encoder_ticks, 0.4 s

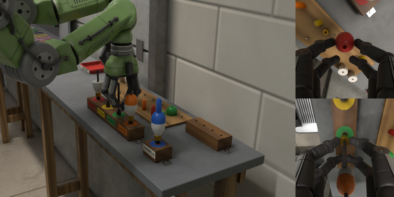R joints -21 -9 34 84 127 139 148, 433 -65 69, 0 0 -100, 100 0 0, 14, tips 18 -14 147, 18 15 147, -18 7 144, -18 -8 144. L joints -8 -3 54 52 133 129 96, 532 139 103, 1 0 -100, -70 71 -1, 32, tips 18 23 146, 18 -24 147, -18 -17 145, -18 17 145. Torso joints 846. Base. Camera -74 -1001 500, 50 79 -36, 85 -53 2
1813,1940,2434,3001,3492,3628,3730,14,18,-14,147,18,15,147,-18,7,144,-18,-8,144,1961,2014,2668,2639,3566,3514,3140,32,18,23,146,18,-24,147,-18,-17,145,-18,17,145,846,0,0,2048

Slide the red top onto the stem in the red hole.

1813,1950,2403,3002,3522,3586,3759,18,18,-16,147,18,18,147,-18,10,144,-18,-11,144,1925,1834,2857,2716,3443,3687,3053,17,18,19,145,18,-17,146,-18,-17,145,-18,17,145,846,0,0,2048
